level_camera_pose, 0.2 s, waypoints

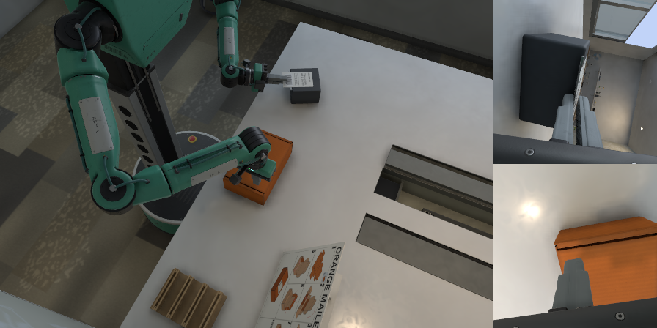R 0 1081 573, 3 100 0, -89 3 46, 0. L 109 1141 1041, 99 14 0, 14 -99 0, 5. Base. Camera 1218, -3 86 51, 100 3 0
R500770393503600500411503546000 L527785510599514500514401500005 B500500500

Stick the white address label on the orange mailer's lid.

R500770393504600499412503546000 L527785510599514500514401500000
